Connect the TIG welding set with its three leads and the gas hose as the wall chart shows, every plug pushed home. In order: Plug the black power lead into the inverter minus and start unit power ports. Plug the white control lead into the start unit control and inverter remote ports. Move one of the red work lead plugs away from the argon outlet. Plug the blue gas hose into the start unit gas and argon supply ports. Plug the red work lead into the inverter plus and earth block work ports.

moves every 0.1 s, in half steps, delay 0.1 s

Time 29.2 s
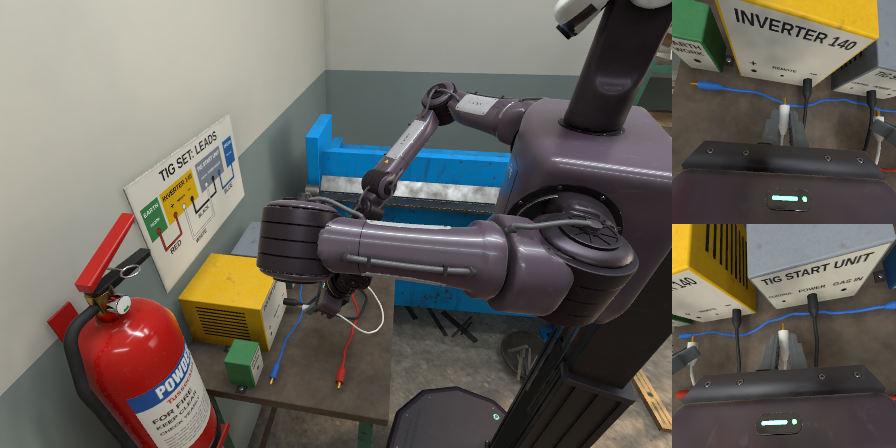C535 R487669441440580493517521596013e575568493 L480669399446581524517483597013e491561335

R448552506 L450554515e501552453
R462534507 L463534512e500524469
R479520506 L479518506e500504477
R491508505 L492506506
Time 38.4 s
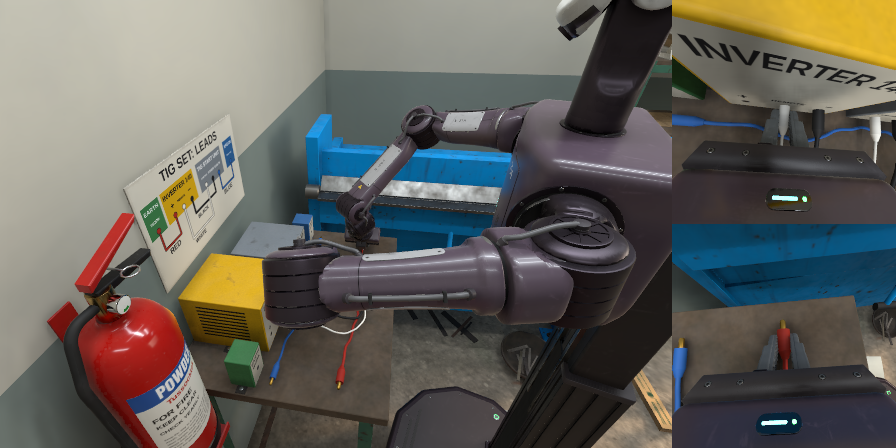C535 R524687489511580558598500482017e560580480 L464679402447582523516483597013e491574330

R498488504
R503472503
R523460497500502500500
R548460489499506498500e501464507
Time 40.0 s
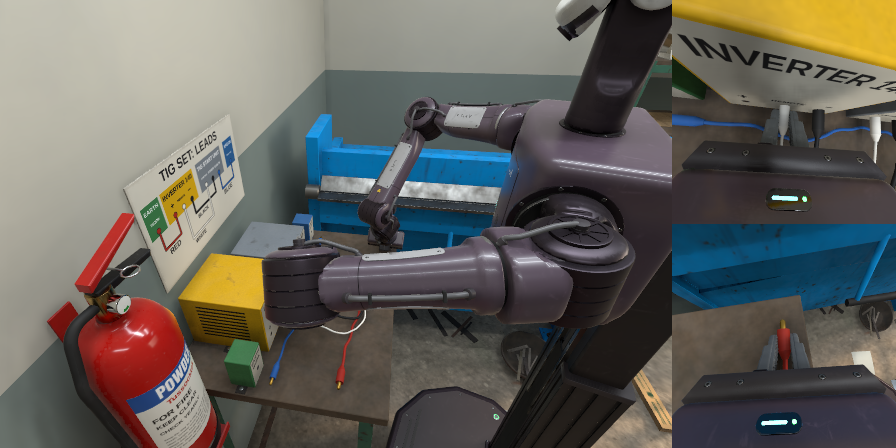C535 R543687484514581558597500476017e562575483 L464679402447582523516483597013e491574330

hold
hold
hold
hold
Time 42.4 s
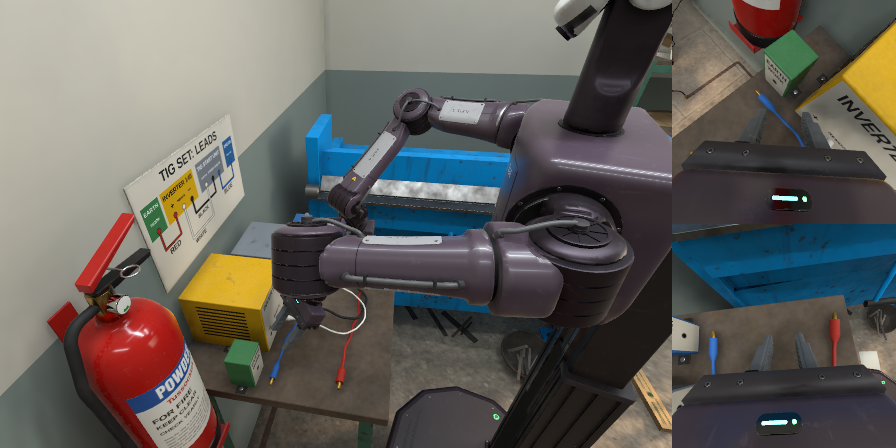C535 R518674483513580559598500479031e553567474 L466670377447581473444491582050e492573341

R459504507 L514510476496464498500e503484516
R461506509503498500500 L514510479496464498500e503486513
R461506509 L515510480495464497500e504490515
R462508507500498500500e479520465 L514512486495464497500e507494518
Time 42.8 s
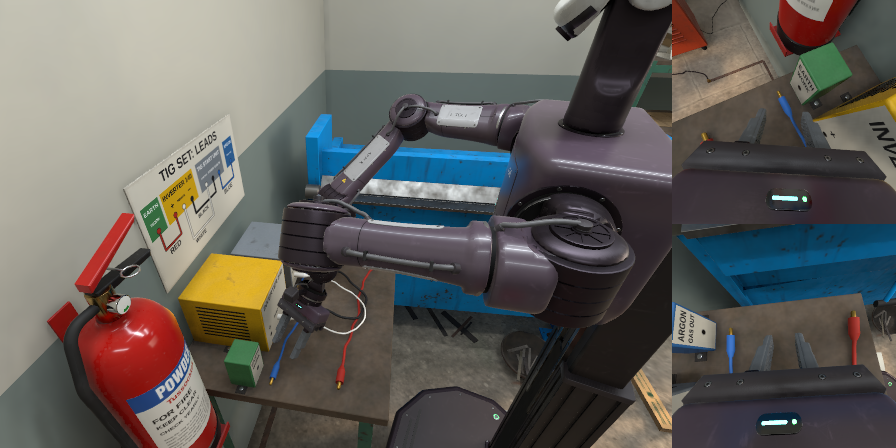C535 R509675485512579560598500480031e549569469 L470672371458580457423494564050e494570349

R462508507500498500500 L515514490496464498500e506498513
R461510509500496500500 L513514494496464498500e507500515
R459510507 L510514497496464495500e507504515
R462508507 L503514500496464495500e509510514
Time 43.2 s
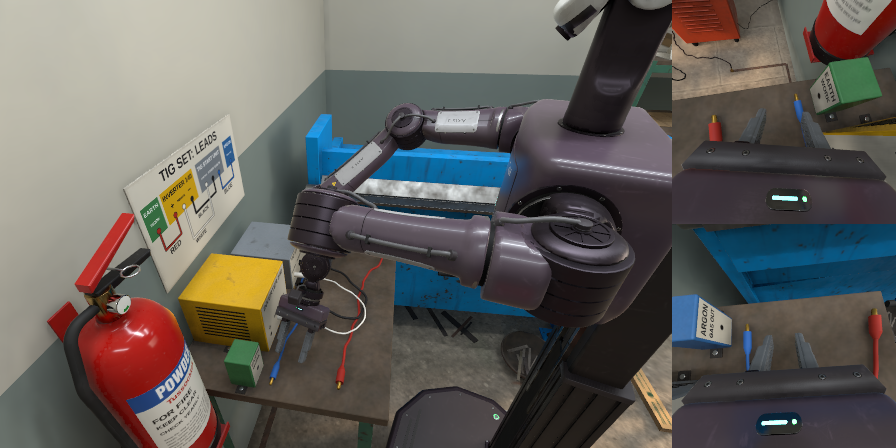C535 R501676486511579560598500482031e546573464 L473674369474579445408497540050e497570357

R465508508501498502500 L498514504497466497500e509514514
R474508506 L498510507497476497500e506510508
R483506504 L498508507499486498500e500506500
L499504506
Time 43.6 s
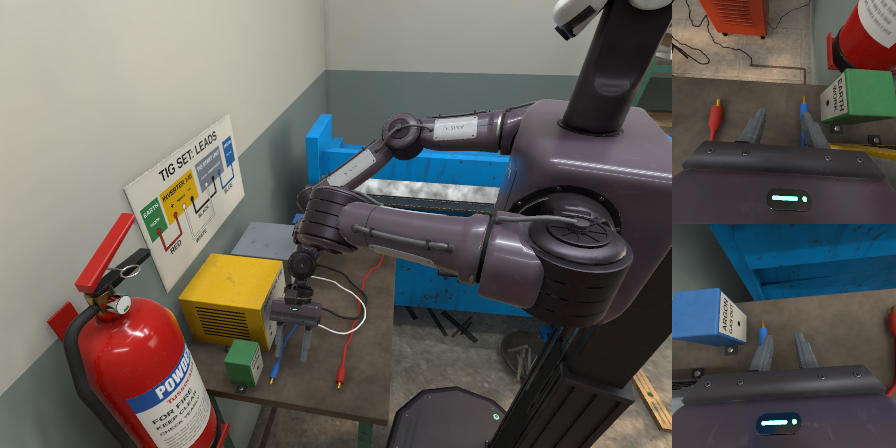C535 R494677487511579561598500483031e544577458 L473676369488579439402500519050e501573364

L500502503500498500500
L500502503
hold
hold
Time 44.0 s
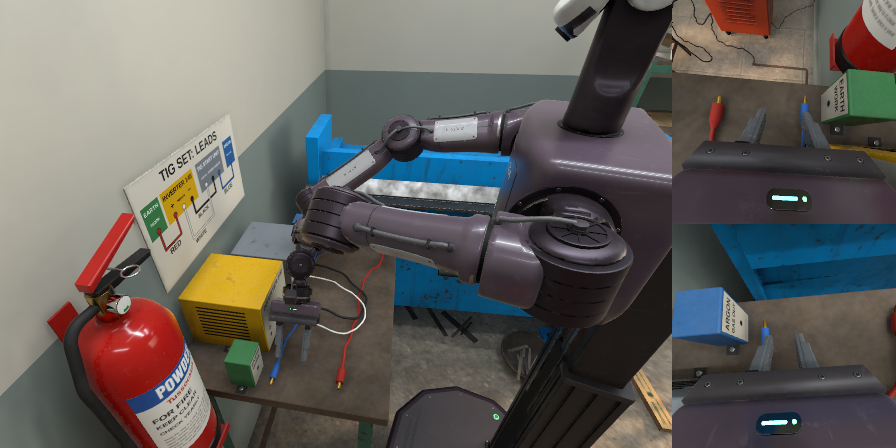C535 R493677487510579561598500483031e544578457 L473677369490579439401500517050e502574364

hold
R503502503
hold
hold
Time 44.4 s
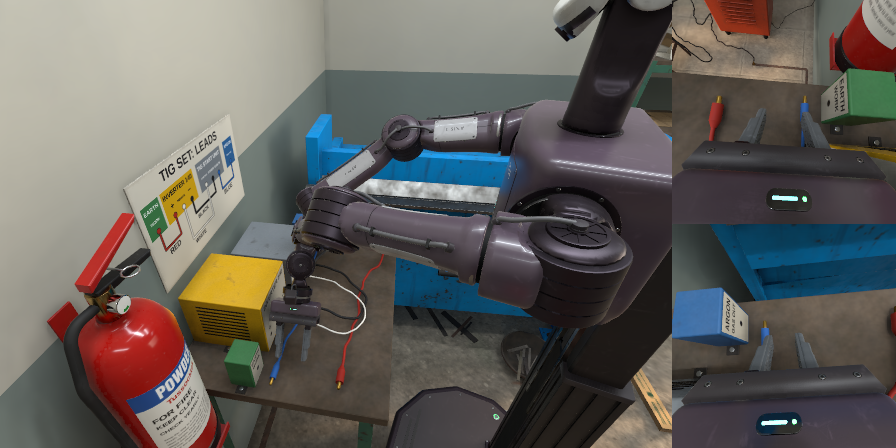C535 R493677487510579561598500483031e544578457 L473677369489579439402500517050e502574365

hold
R501504502500500500540 L498504501500500500540
R503506503500500500540 L498504501500500500540
R503508503499500498540 L498506501498500501540
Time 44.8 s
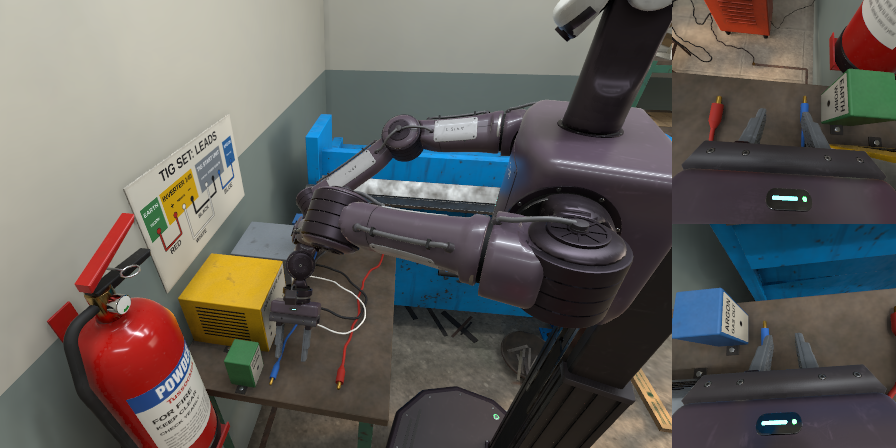C535 R493677487510579561598500483031e544578457 L473677369489579440402500517050e502574364

R504508505499500498540 L498508501498500501540
R502508506500500500540 L500510500500500500540
R502510506500500500540 L499512498500500500532
R503510503500500500540e499514486 L499512498
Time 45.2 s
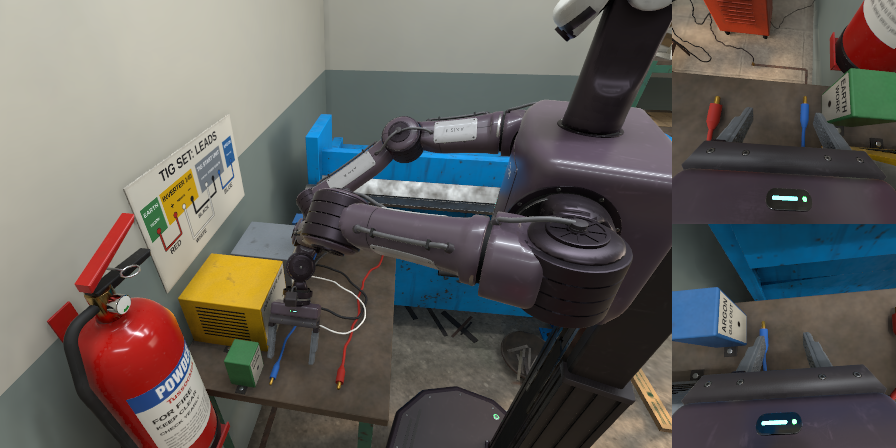C535 R494678488511579560598500482061e544579457 L473678369489579439402500517090e502575364

R503510503500500500536e500516487 L497510500
R502510506e497514484 L498508501
R502510506e495516484 L500510500
R502510506e497508484 L499510498
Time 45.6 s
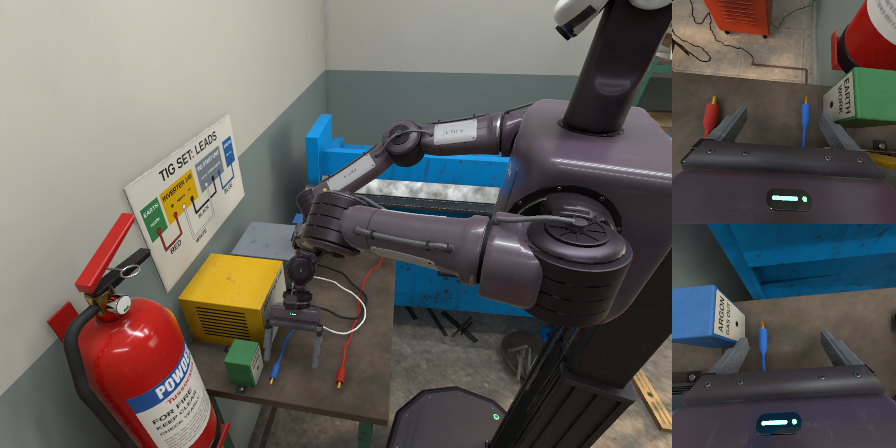C535 R494680488511579560598500483104e545581457 L473680368489579439402500517105e502576364

R502510506 L499510498
R501512504 L499512498
R502518506 L497518497
R503522510 L496522495
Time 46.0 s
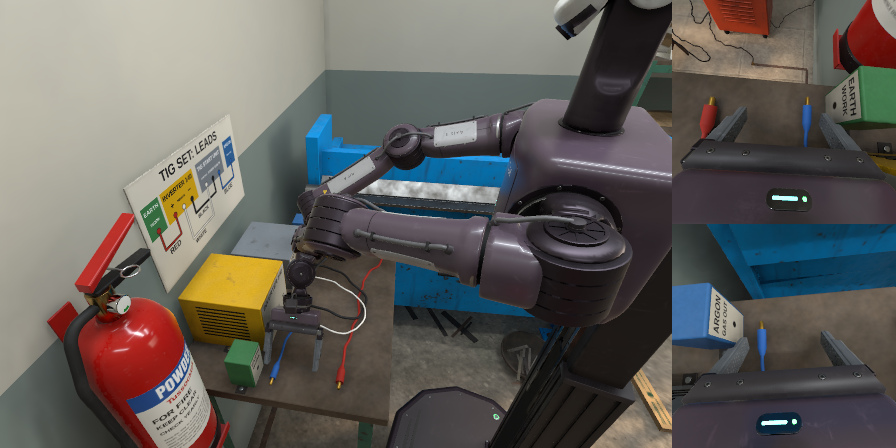C535 R494682489511579560598500482104e545583457 L473682367489579439402500517105e502577364

R503526510 L498524494
R502522509 L499522496
R502516506e499518483 L497516497
hold
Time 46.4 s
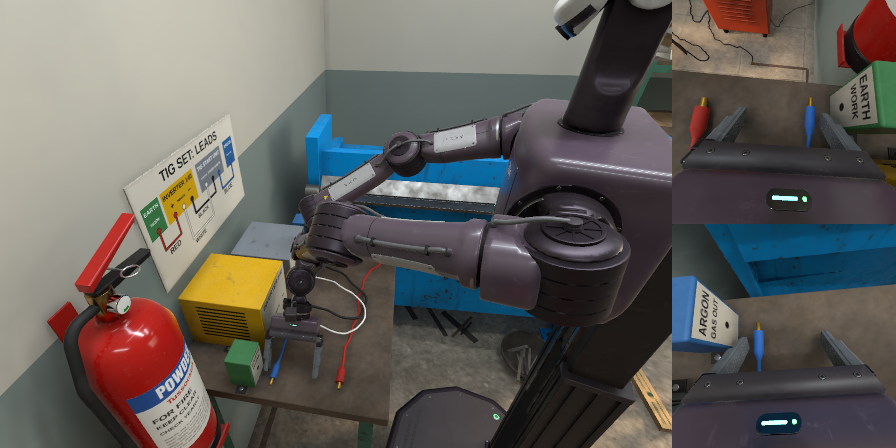C535 R494686490511579560598500483104e545587455 L472686365489579439402500517105e503580364

R504504505 L498504501
hold
hold
hold
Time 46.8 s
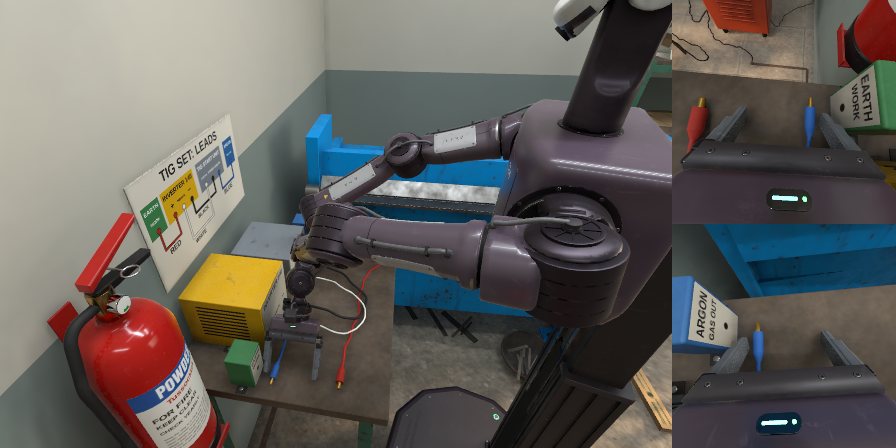C535 R494687491511579560598500482104e546588455 L472687365489579439402500517105e503581364

hold
hold
L501504502
hold
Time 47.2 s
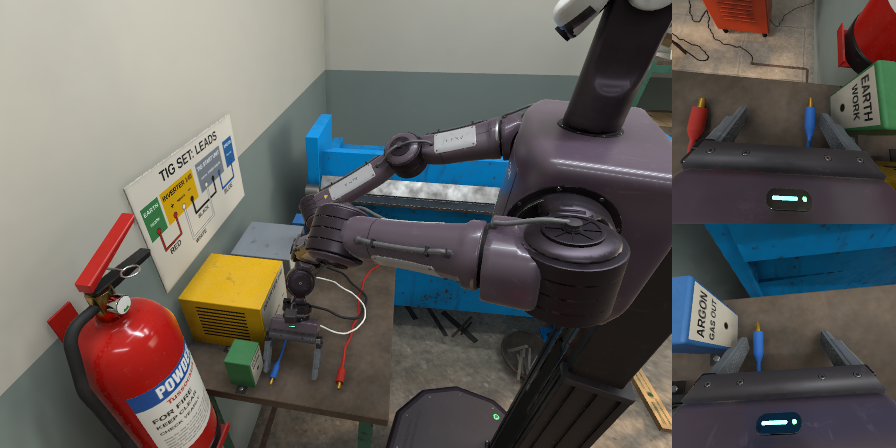C535 R494687491511579560598500482104e546588455 L472687365489579439402500517105e503581364

hold
hold
R501504502500500500460 L500502503499500498460
R501504502500500500460 L500502503499500498460
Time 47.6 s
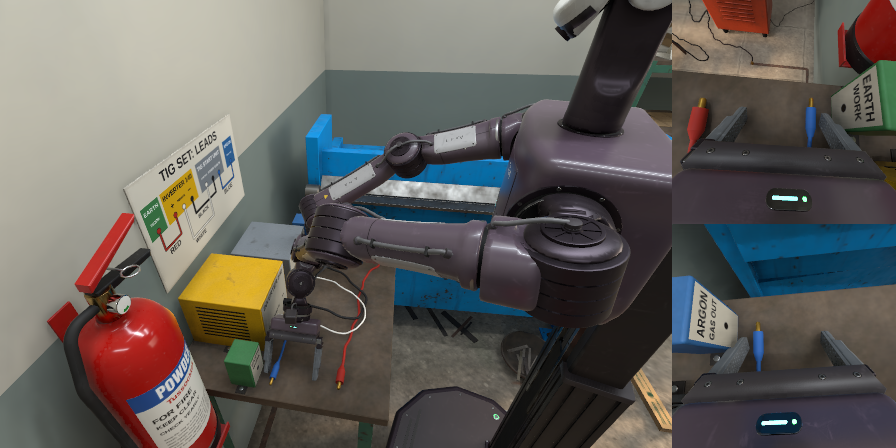C535 R494687491511579560598500482104e546588455 L472687365489579439402500517105e503581364

R501502502500500500460 L500502503500500500460
hold
hold
R503504503500500500460 L498504501500500500460
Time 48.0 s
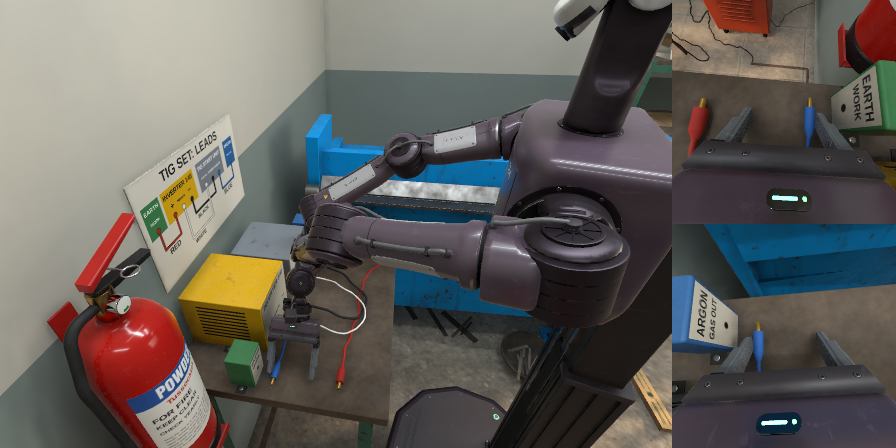C535 R494687491511579561598500482083e546589455 L472687365489579439402500517082e503581364

R503504503500500500460 L500504503500500500460
R501502502500500500460 L500502503500500500460
R501504502500500500460 L498502504500500500460
R503504503500500500467 L497502503500500500460
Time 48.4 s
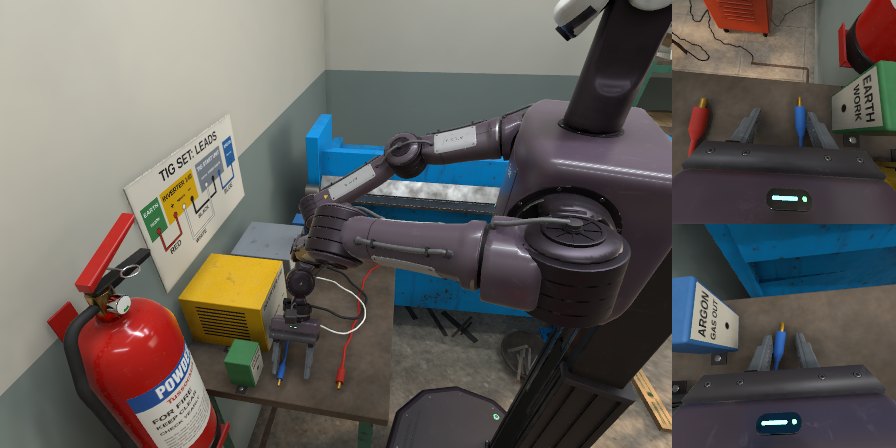C535 R494687491511579561598500482025e546589455 L472687365489579439401500517061e503581363

R503504503 L500504503500500500460
L500504503500500500461
hold
L500502503
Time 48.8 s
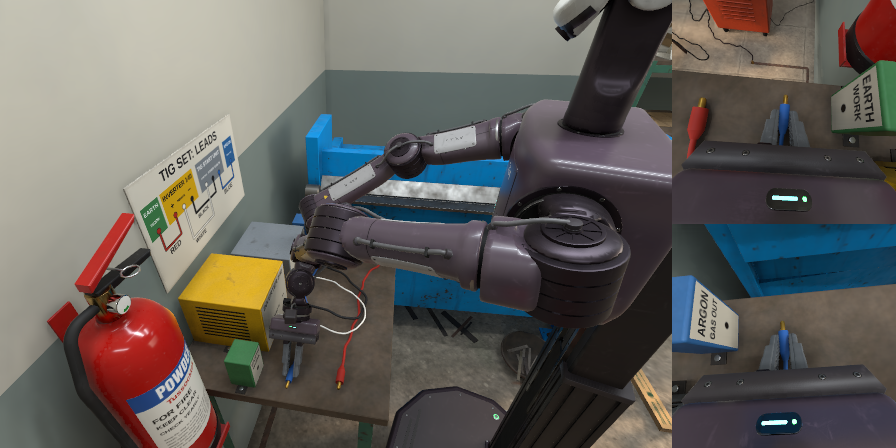C535 R494687491511579561598500482013e546589455 L472687365489579440401500517014e503581363

R504496502499498498500 L500496503497502500500
R504486502500494500500 L501484502498506501500
R511476501500488503500 L510472502501512502500
R527468496500482503500e522454565 L524464501501518502500
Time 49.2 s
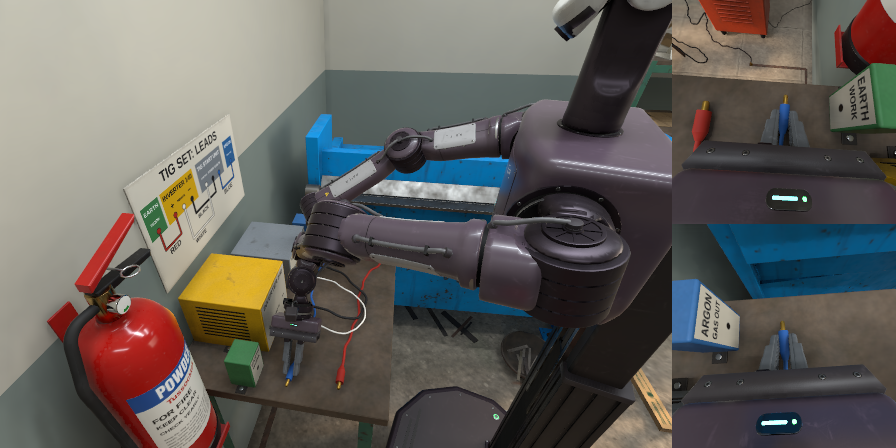C535 R495684491509579561599500486013e546586458 L473684365487579440402499521013e502579363

R541464490499476506500e536456576 L540464499501524504500
R557466487499472508500e551464579 L557466497501528507500
R569470483499470508500e560470575 L570470497502530509500e485452479
R575472481499468508500e559466563 L578472498505532509500e499446498
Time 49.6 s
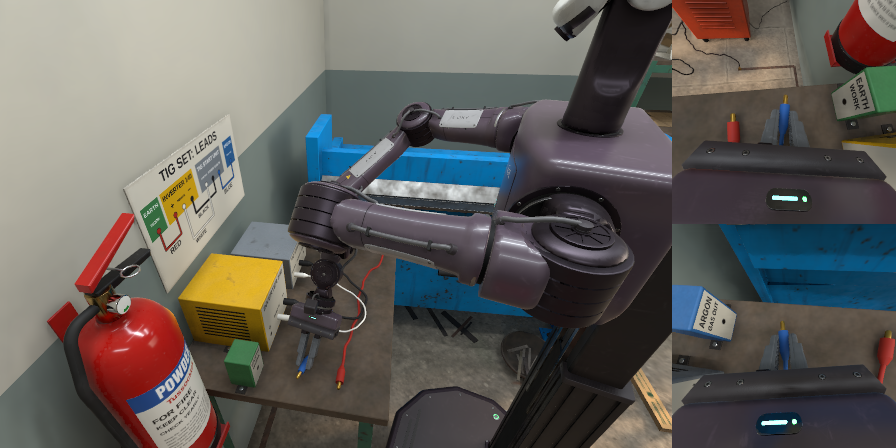C535 R505676488493579562600505505013e556576477 L483676364472579445408495539013e498569358

R578472478498466510500e561462556 L583470497505534509500e509442518
R579474477496464508500 L584470496503534507500e523444535
R578476478496464508500e588482552 L580470500505534506500e536448545
R560476488495466507500e607492550 L561470518505534506500e536460538
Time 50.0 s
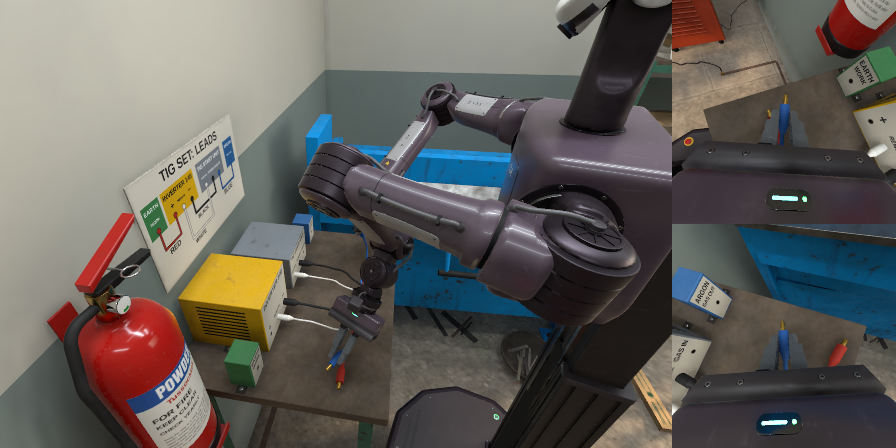C535 R522669482471578556594513531013e574568493 L501669363454578458422487561013e502557365

R537476501495466507500e614488539 L539470538505534506500e528472529
R503474510495466507500e604482524 L509470568508534507500
R476472515495466504500e581488511 L483472591508532507500
R460472517495466504500e565496504 L473472604507532505500
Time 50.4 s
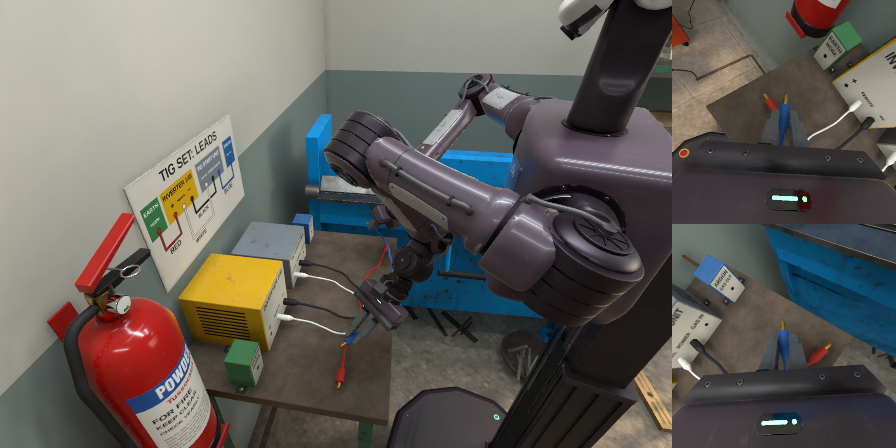C535 R528662482455578544583518552013e602565502 L508661374441577476441479578013e511550375

R460472517495466504500e558502502 L474474611508534504500
R467474516497466505500e553504498 L481476613509534505500e499482493
R473480514495466504500e542506497 L489478614509534505500e501484494
R474482513495466504500e533506496 L495480615510532502500e505484496
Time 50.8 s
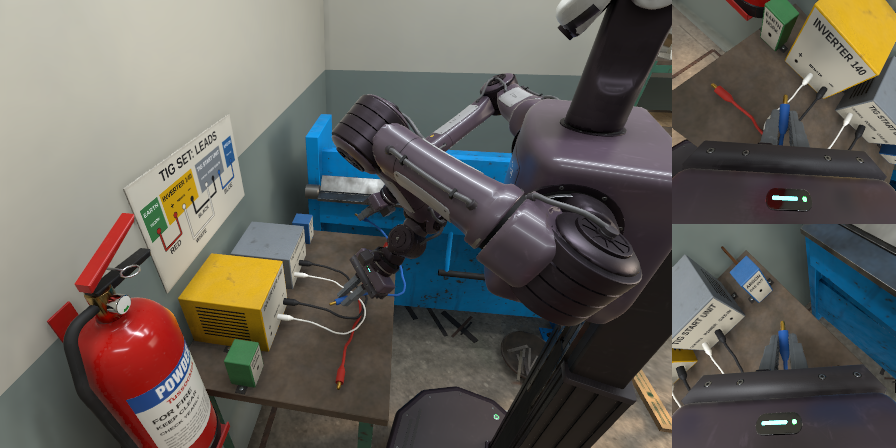C535 R519654485442577527564523573013e620565502 L502655400434576499466472590013e515544377

R478486510495466504500e523504497 L496482616510534502500e490496488
R482488509495466504500 L502488617510534502500e474514480
R483492508494466502500 L503492616511534501500e471522480
R487494506494466502500 L510496618511534501500e470528478
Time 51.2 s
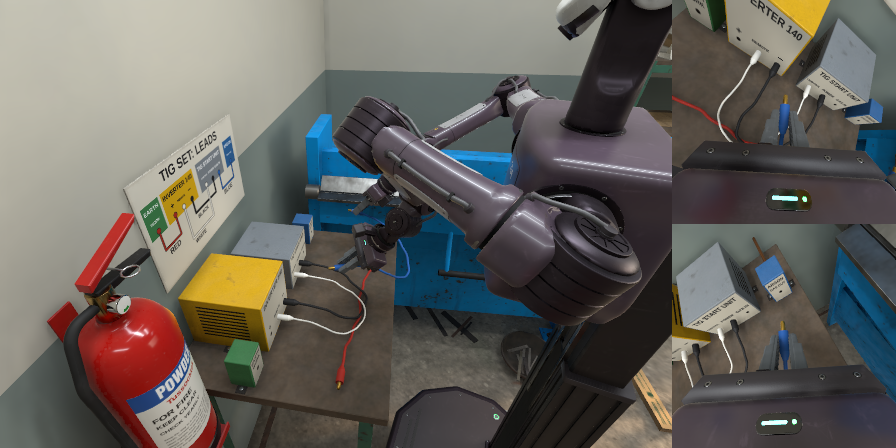C535 R515650486436576508543527586013e626566501 L503651425436574521489465593013e514547377

R492500506494468502500 L516500615511534501500e466538474
R492508509496470501500 L516506608510532500500e461550467
R488516510496472501500 L508514602509528498500e462556466
R472538513496480501500 L485536584507520499500e470556473
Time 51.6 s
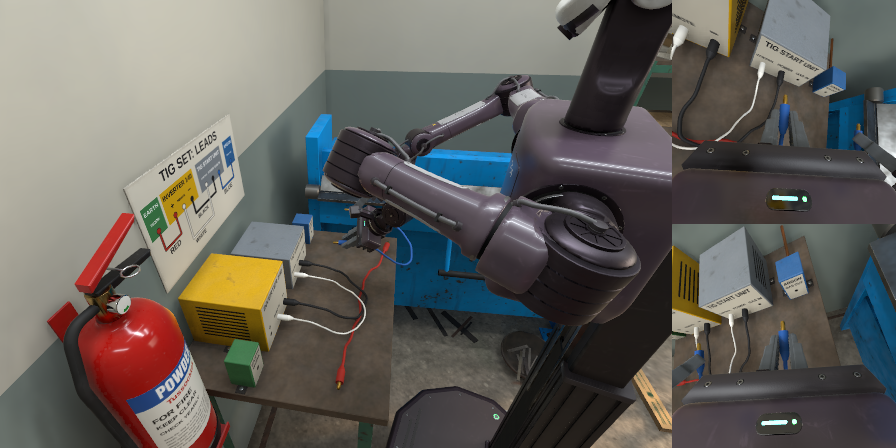C535 R513650487435575493524530592013e627565501 L506650446442572538509459591013e510556376

R455558521497490500500 L466560566504512499500e476564473
R443572525500496500500 L450574553e479568474
R439580526 L441582545e490570478
R439580526 L440584541e498570481
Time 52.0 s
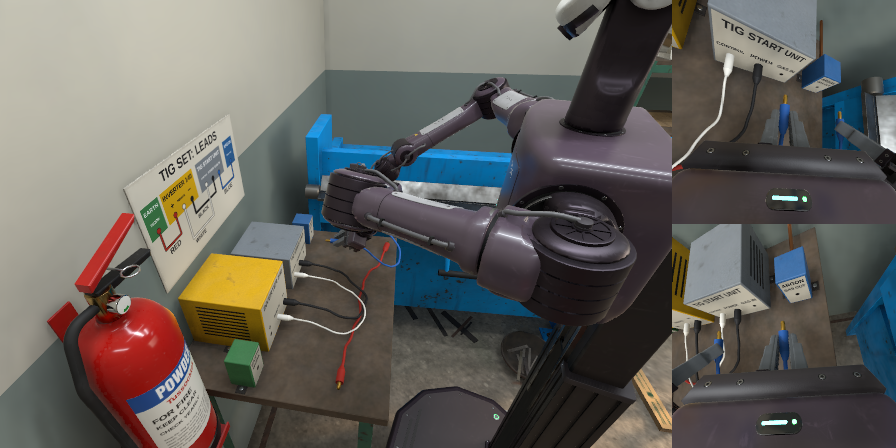C535 R503663491435575486516531594013e613567503 L498662460445571544515457589013e508571374

R442576527 L445580540e506570485
R449562523 L451566532e507558487
R457546517 L459550523e506538488
R470528511 L473532514e497520487
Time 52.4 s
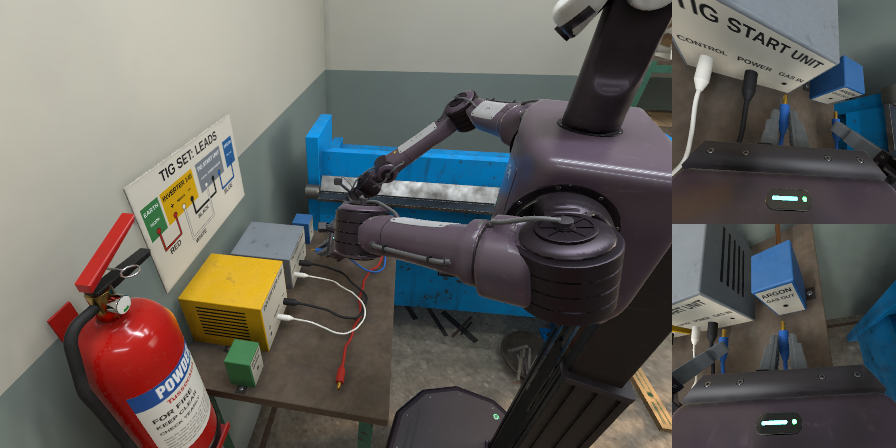C535 R491677496435575486516531594013e595576500 L486677467445571544515457589013e513587374

R483514508 L485518507e489510483
R494506505 L493510503
L497506503
hold
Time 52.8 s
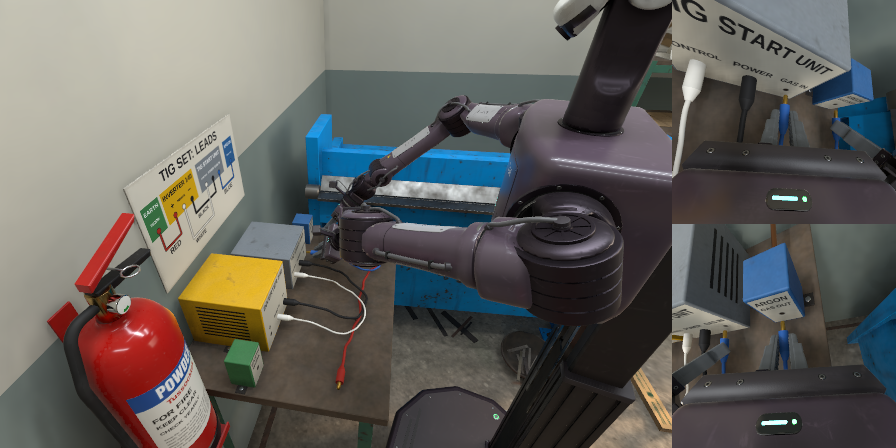C535 R488679497435575487517531594013e590578498 L483679468445571545516456589013e515591374

hold
hold
hold
R497506503
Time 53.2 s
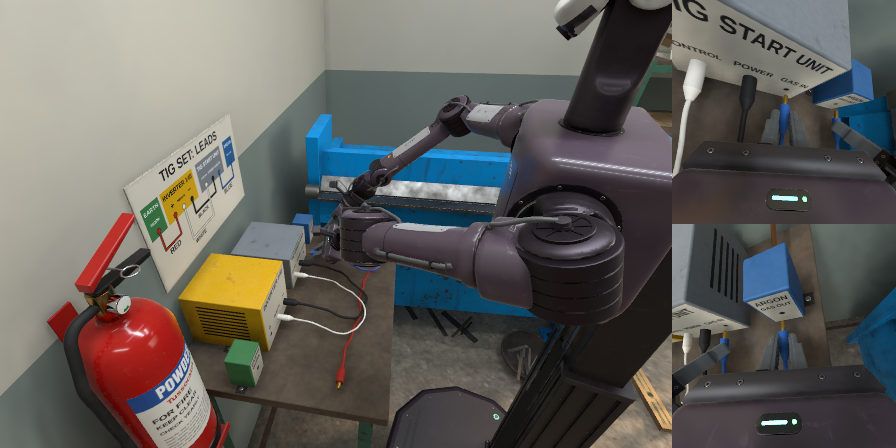C535 R488679497435575487517531594013e590578498 L483679468445571544516456589013e515591374

hold
R497506503
hold
hold
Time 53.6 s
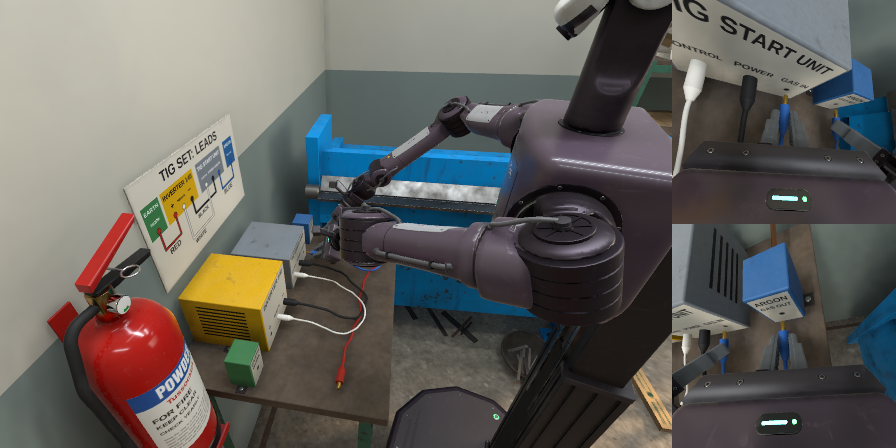C535 R488680497435575487517531594013e590579498 L483679468445571544516456589013e515590374

hold
hold
hold
hold
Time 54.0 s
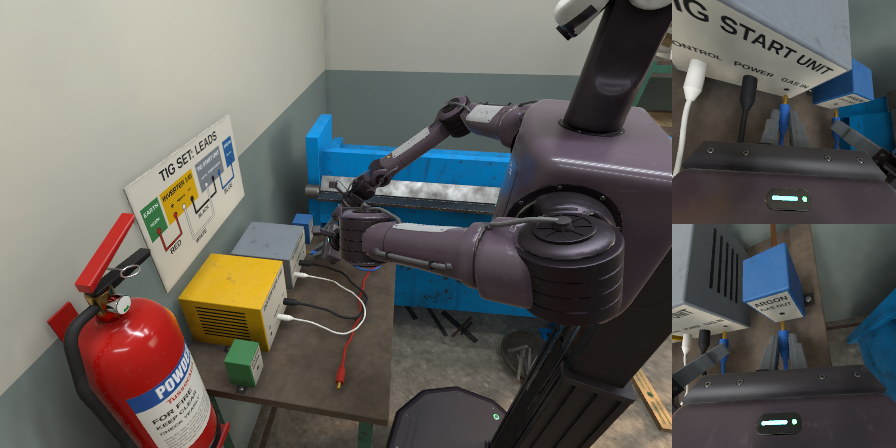C535 R488680497435575487517531594013e590579498 L483679468445571544516456589013e515590374

hold
hold
hold
R493504503 L495504507
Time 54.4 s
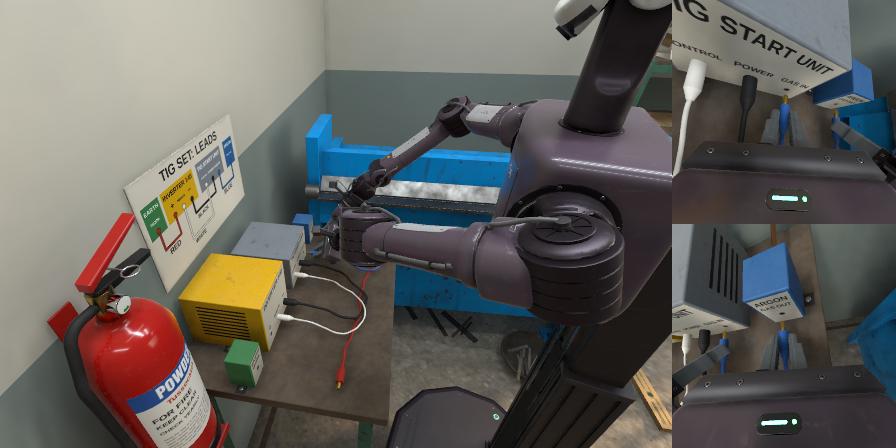C535 R488680497435575487517531594013e590579498 L483679468445571544516456589013e515591374

R487502506500502500500 L491504508
R484502505 L488506507500500497500
R485504507 L486506509
R487506506 L485504507
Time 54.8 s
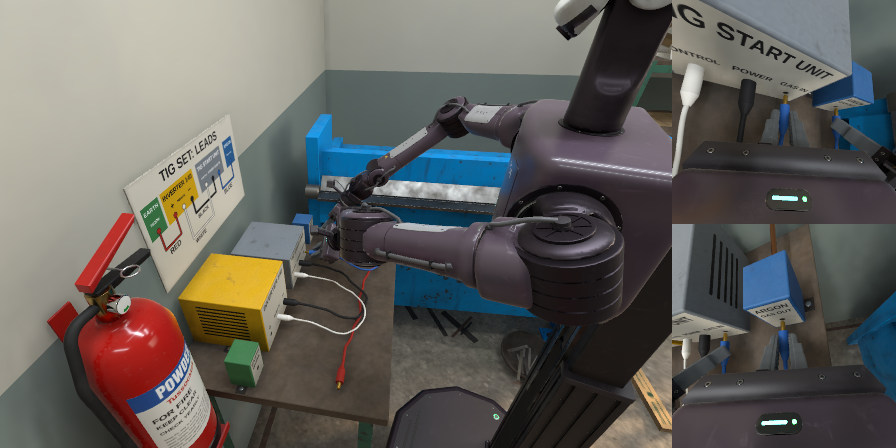C535 R485679497435575488518531594013e588579498 L481679468446572545515456589013e515591374

R485504504 L483504508
R481504505 L481504508
R475504507 L476504509
R469502510500502503500 L469504512500498503500
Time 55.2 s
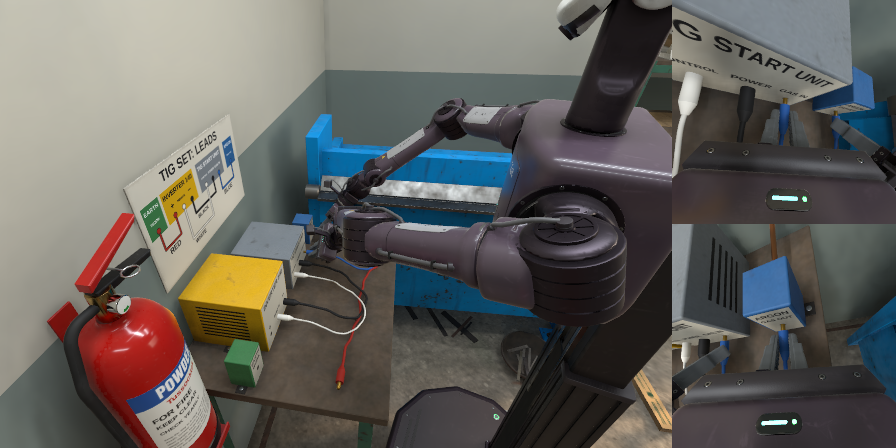C535 R483679497436575487518531594013e586580497 L479679469447572545515456589013e516591375

R465502511 L463504512
R468502511 L466504512
R466502512 L462504513
R466502512
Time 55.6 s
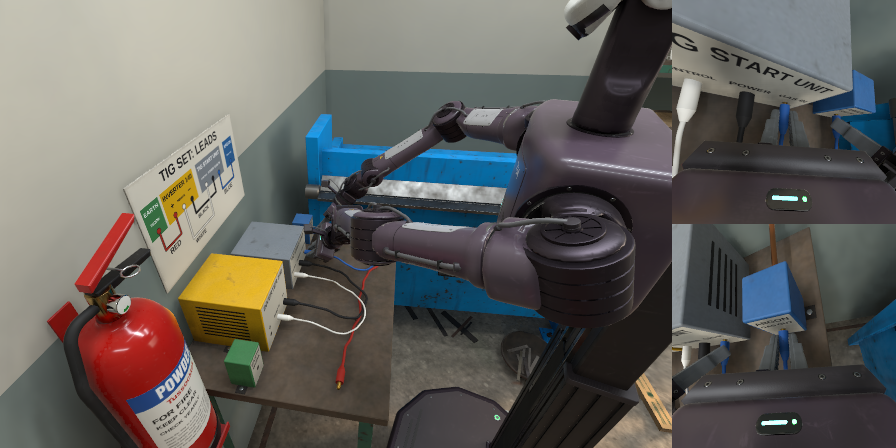C535 R481679498436576487518531593013e583581495 L477679469447573544515457589013e518592376

R472502510 L466504512502498506500
R479502509 L478504510
R486502509 L485504510
R492504506 L491504508
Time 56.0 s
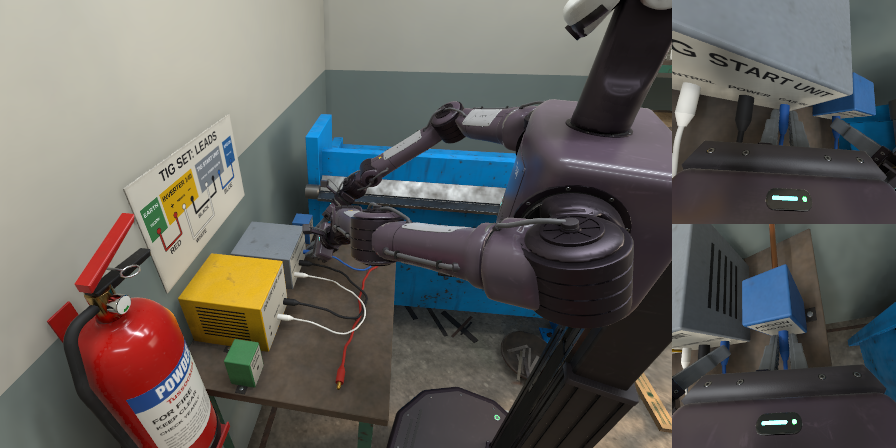C535 R481679498436575487518531593013e582581494 L476679469447572544515457589013e518592376

R497504505 L495506507501500502500
R498504504501500502500 L498506507
R498504504 L498506507
R498504504
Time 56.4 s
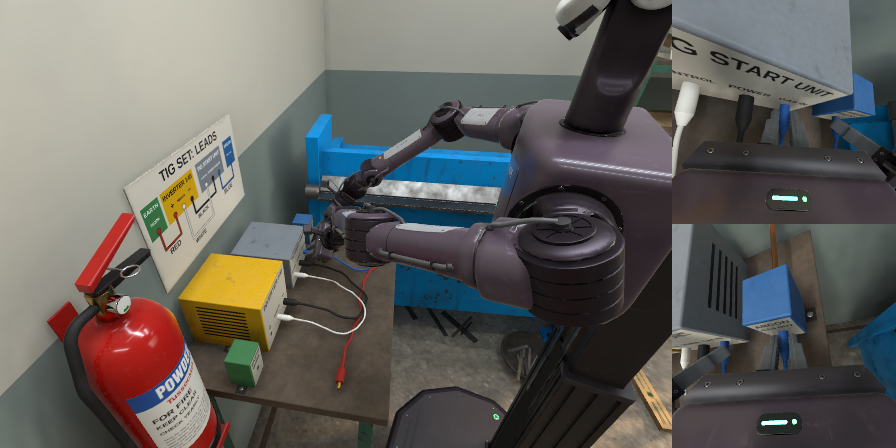C535 R481679498435575487517531594013e584581496 L476679469446572544515456589013e516591376

hold
hold
R495504504
R495504504500500500525 L495506507500500500518
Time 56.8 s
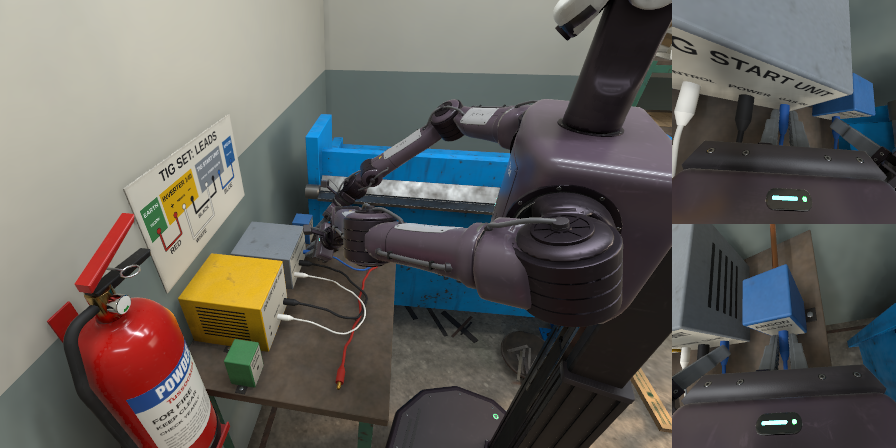C535 R481679498435575487517531594013e584581496 L476679469446572544515456589013e516591376

hold
hold
hold
hold
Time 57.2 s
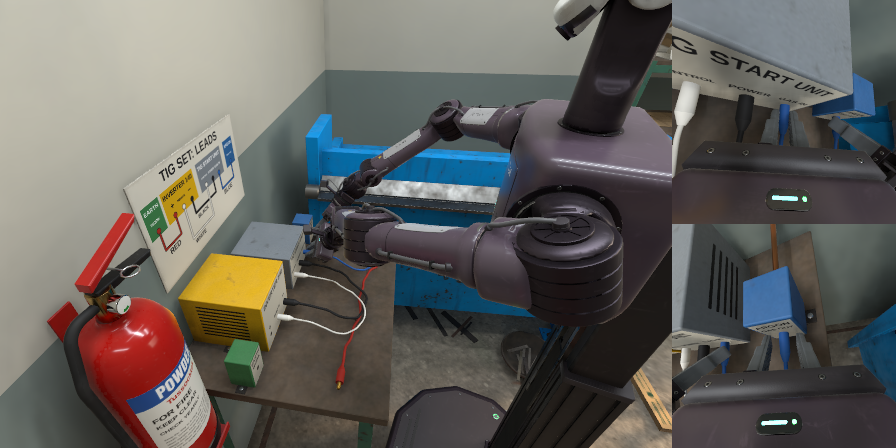C535 R480679498435575487517531594038e584581496 L476679469446571544515456589020e517591376

hold
R501502502 L500502503
R508492504 L505492496
R516482507 L511482488
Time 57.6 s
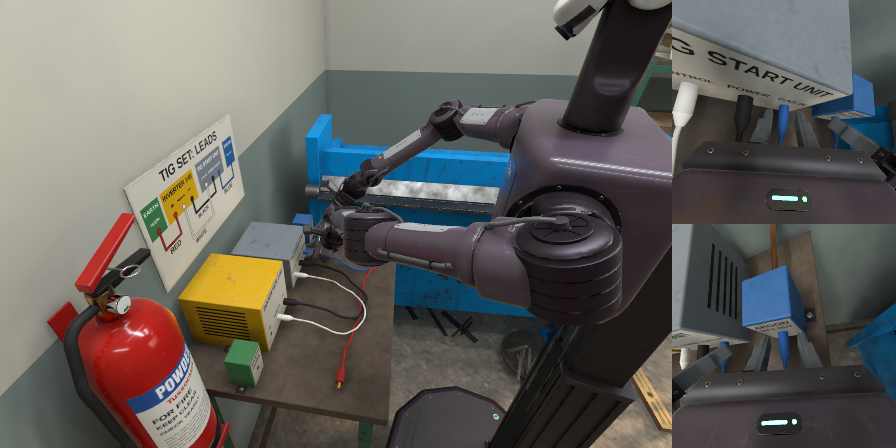C535 R481679498435575487517531594038e584580496 L476679469446571544515456589031e516591376

R527468511500504500500 L518468475500498500500
R533460512500508500500 L519460459497492500500
R527468514502516499500 L503468443494484499500
R518484516503526497500 L486484432493476501500e464486455
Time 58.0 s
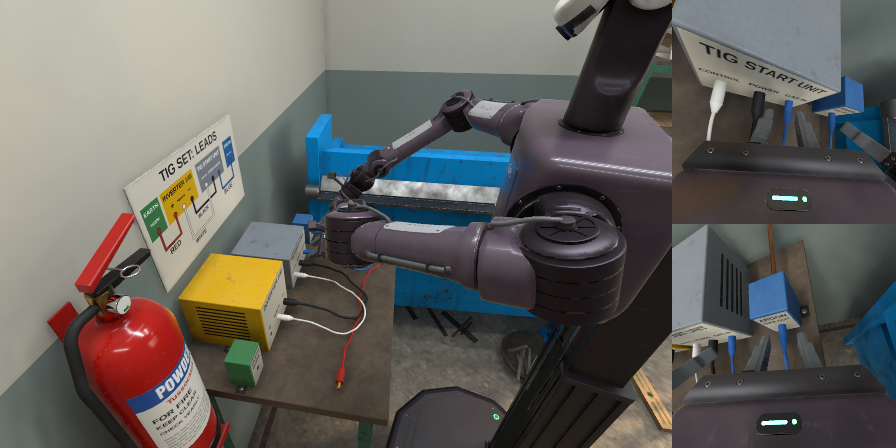C535 R487671500435575491522530593038e592575499 L480671462444572541511457590031e509586369

R513496516505532496500 L474498420490468500500
R511504514506536495500 L469506414489464499500
R516508513506538495500 L474508411487462497500
R520508512506538495500 L481508410487462497500
